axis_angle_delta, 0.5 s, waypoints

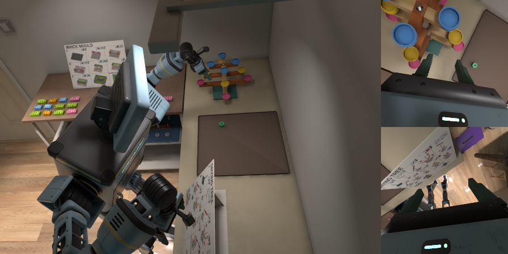R 431 -199 403, 0 0 -100, 0 -100 0, 110. L 187 703 231, 39 29 -88, 58 -82 -1, 55. Base. Camera 727 -471 1274, -35 56 -75, 91 39 -12

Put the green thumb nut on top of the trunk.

right position: 0.0 0.0 0.0
left position: 9.6 -13.3 -12.1; rotation: -0.02 -0.01 -1.00 30.2; gripper: 4.4
